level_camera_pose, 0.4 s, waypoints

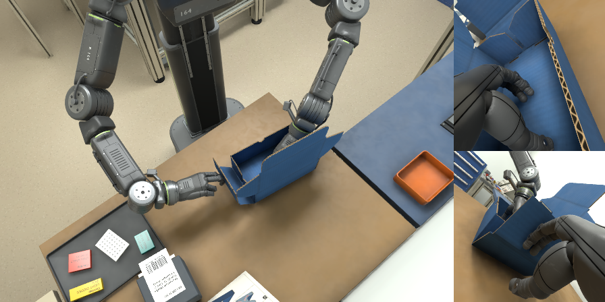R -94 869 360, 53 83 16, 79 -56 25, 42, tips 13 12 104, 20 67 105, 5 66 105, -8 33 55, -18 33 51. L 108 924 461, 0 100 -1, 69 1 73, 57, tips 12 -1 104, 19 -72 105, 5 -70 104, -8 -34 54, -18 -33 49. Base. Camera 938, -5 88 47, 100 6 0
R476717340553583516579444525042t500500500i500500500m500500500r500500500l500500500 L527731365500600499569501573057t500500500i500500500m500500500r500500500l500500500 B500500500

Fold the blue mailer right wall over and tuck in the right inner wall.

R479716340554582519577443527042m500501500r500500499 L527735366500600500569500572053t501495500i501499500m500497501l499500499
